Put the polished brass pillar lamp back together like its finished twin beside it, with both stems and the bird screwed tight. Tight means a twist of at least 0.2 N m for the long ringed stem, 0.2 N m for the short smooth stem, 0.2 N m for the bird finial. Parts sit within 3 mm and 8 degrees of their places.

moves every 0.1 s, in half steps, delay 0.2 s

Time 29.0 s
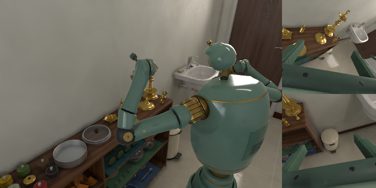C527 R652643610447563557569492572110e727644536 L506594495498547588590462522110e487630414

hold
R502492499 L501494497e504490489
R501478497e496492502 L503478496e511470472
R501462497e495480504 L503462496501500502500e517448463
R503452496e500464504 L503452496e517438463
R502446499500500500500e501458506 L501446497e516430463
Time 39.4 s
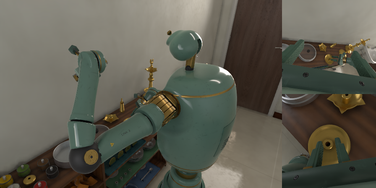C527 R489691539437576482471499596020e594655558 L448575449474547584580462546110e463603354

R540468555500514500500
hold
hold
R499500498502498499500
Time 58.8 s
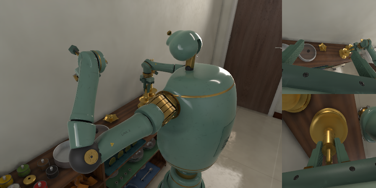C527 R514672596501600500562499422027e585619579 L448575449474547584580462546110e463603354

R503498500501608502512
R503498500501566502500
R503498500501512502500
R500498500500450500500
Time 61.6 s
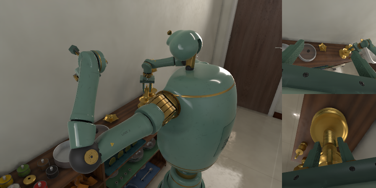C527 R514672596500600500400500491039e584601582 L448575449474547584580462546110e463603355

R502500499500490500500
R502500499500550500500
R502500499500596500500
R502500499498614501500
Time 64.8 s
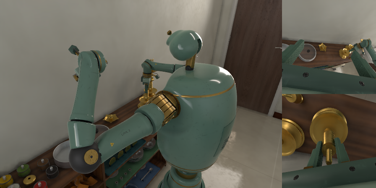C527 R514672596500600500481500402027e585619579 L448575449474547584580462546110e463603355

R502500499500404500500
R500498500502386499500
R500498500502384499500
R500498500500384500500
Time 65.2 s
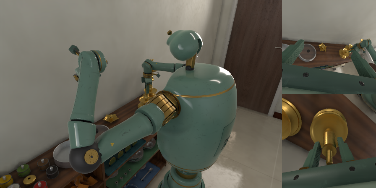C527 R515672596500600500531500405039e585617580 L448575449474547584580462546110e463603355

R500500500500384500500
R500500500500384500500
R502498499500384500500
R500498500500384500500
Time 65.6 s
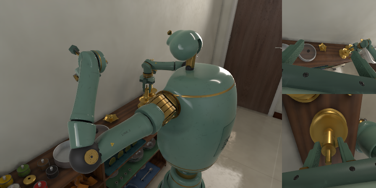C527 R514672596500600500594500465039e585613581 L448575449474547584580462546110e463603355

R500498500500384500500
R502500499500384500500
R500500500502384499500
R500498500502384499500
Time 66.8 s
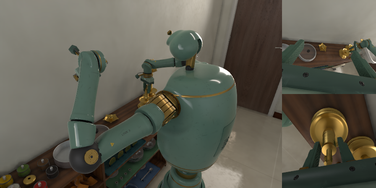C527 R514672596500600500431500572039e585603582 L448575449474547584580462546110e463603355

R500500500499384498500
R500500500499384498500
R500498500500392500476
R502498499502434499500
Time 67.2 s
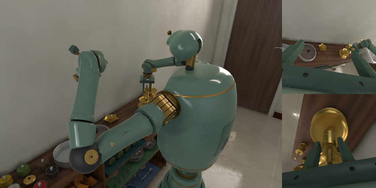C527 R514672596500600500400500491039e584600582 L448575449474547584580462546110e463603355

R502498499500488500500
R502498499500548500500
R502498499500596500500
R502498499498614501500
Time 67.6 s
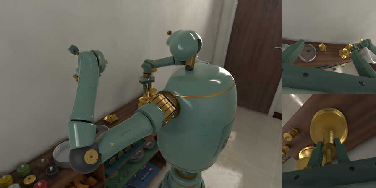C527 R514672596500600500409500459027e584599582 L448575449474547584580462546110e463603354

R502498499500618500500
R502498499501618502500
R503498500501618502500
R503498500500616503500
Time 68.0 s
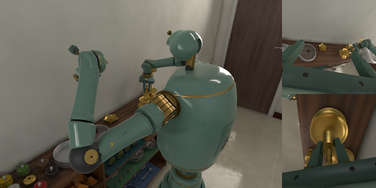C527 R514672596501600500410501543027e584601582 L448575449474547584580462546110e463603354

R503498500500616503500
R503498500501616502500
R503498500500616500500
R503498500500616500500
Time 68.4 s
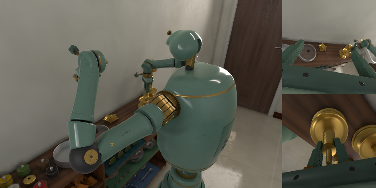C527 R514672596500600500478500597027e584604582 L448575449474547584580462546110e463603354

R503498500501616502500
R503498500501616502500
R503498500500616500500
R503498500498616501500
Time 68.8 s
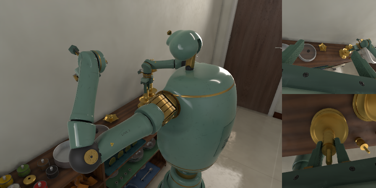C527 R514672596500600500562500578027e585607582 L448575449474547584580462546110e463603354

R503498500498618501500
R503498500500616503500
R503498500501616502500
R503498500501616502500
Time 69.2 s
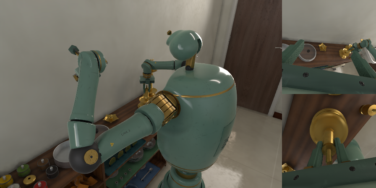C527 R514672596501600500600499500027e585611581 L448575449474547584580462546110e463603354

R503498500500618503500
R503498500500618503500
R503498500501616502500
R503498500501616502500
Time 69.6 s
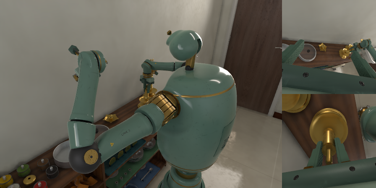C527 R514672596501600500562499422027e585614581 L448575449474547584580462546110e463603354

R503498500501608502512
R503498500501566502500
R503498500501512502500
R500498500500456500500
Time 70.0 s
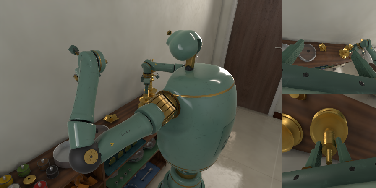C527 R514672596500600500485500401039e585618580 L448575449474547584580462546110e463603355

R499498498502414499500
R500500500502396499500
R502500499500392500500
R502498499500394500500
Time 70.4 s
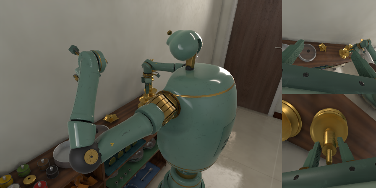C527 R514672596500600500527500404039e585617580 L448575449474547584580462546110e463603355

R500498500500394500500
R500500500502394499500
R500500500502396499500
R500498500500394500500
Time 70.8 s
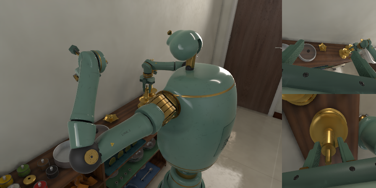C527 R514672596500600500589500454039e586613581 L448575449474547584580462546110e463603355

R500498500500394500500
R502498499500394500500
R502498499500394500500
R502500499502394499500
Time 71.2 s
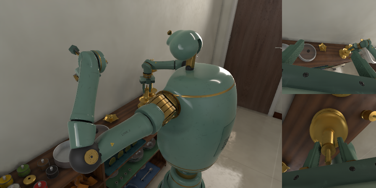C527 R514672596500600500594500534039e585610582 L448575449474547584580462546110e463603355

R500498500502394499500
R499498498499394498500
R500500500500394500500
R500500500500394500500
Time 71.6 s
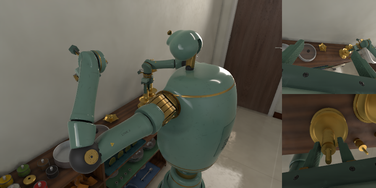C527 R514672596500600500540499592039e585607582 L448575449474547584580462546110e463603355

R502498499500396500500
R500498500500394500500
R500500500500402500476
R500498500500442500500
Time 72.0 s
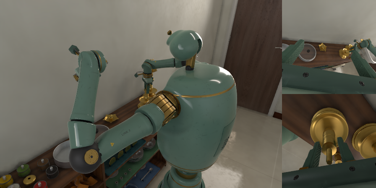C527 R514672596500600500460500592039e585604582 L448575449474547584580462546110e463603355

R502498499500482500500
hold
hold
hold
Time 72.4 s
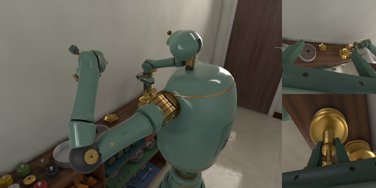C527 R514672596500600500430500571027e584603582 L448575449474547584580462546110e463603355

hold
R502498499500548500500
R502498499500596500500
R502498499500610500500
R502498499500610500500
R502498499498610501500
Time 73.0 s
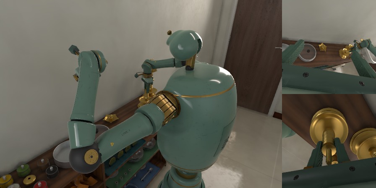C527 R514672596500600500470500595027e585604582 L448575449474547584580462546110e463603355

R502498499498610501500
R502498499498610501500
R502498499498610501500
R502498499500610503500
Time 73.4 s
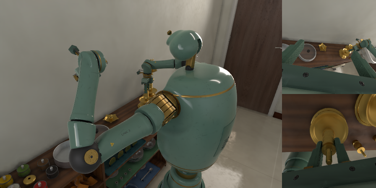C527 R514672596501600500552499586027e585607582 L448575449474547584580462546110e463603354

R503498500500612503500
R503498500500610503500
R503498500500610503500
R503498500500610503500
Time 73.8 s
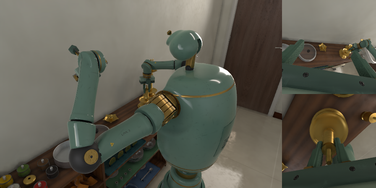C527 R514672596501600500599499517027e585610582 L448575449474547584580462546110e463603354

R503498500500610503500
R503498500500612503500
R503498500501610502500
R503498500501610502500
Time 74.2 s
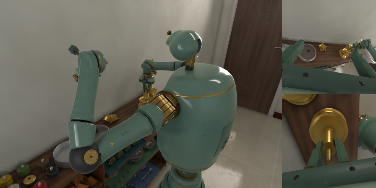C527 R514673596501600500578499437027e585613581 L448575449474547584580462546110e463603354

R503498500501606502500
R502498499501564502500
R500498500501522502500
R500498500500506500500
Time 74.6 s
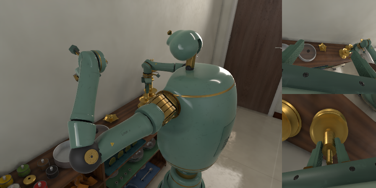C527 R514672596500600500512500401027e585617580 L448575450474547584580462546110e463603355

hold
R500498500500502500529 L499502498
L491516494498498497500
L480532490494494492500
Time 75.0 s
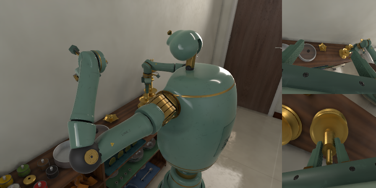C527 R514672596500600500509500400027e585617580 L448575449474547584580462546110e463603355

L465556484489490488500
L451576479483486485500
L443590475481484482500
R502496499 L440598471478480481500
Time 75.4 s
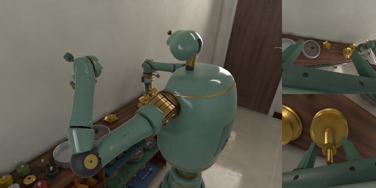C527 R514672596500600500508500400056e585617580 L442584447473554580575460552110e462609356

R502480499 L439600469478478481500
R507460500501496502500 L439598469479478483462
R527446499505480506500 L439600469478478484500
R550442500511464512500 L439598469479476486500
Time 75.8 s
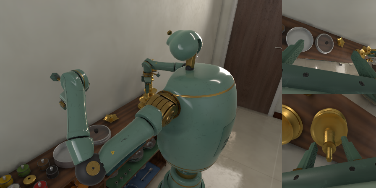C527 R515669596500600500508500400056e585616580 L428605441471568567560459568110e465616355

R577442502517450515500 L440596468480476487500e502502499
R598446503521440514500 L440598468479476489500e497498502
R606450504527434512500 L439598469479474489500e492490503
R608452503531434511500 L437596467478472491500e487492510
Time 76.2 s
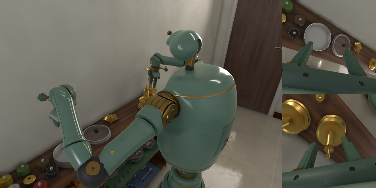C527 R528657596489599509537512408056e602610581 L414627435470581551543464583072e467618354

R610454502532434509500 L437594467480472493500e483508521
R606454504533436507500 L437594467480474493500e480526533
R598460503534444505500 L437596470481474495500
R584466501530454503500 L438594472480472497500
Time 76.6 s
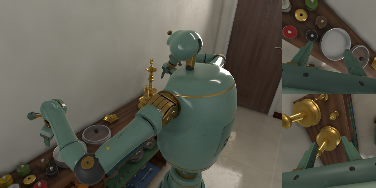C527 R551646597473593523574536443056e634598571 L399649428468589531522475594072e464618357

R561474501521466501500 L437594470479472499500e475526547
R540482502514478499500 L437592470479472499500e474512548
R520492503507490500500 L441584472481474502500e474506548
L448574474482478503500e475504547
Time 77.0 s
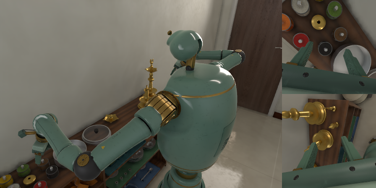C527 R567639598462587531586545477056e654585552 L385670421468594511501488599072e459626367

L461554479487482503500e479502539
Re497494500 L472534486492488503500e486500528
L487514493495494504500e493496513
Le498498504
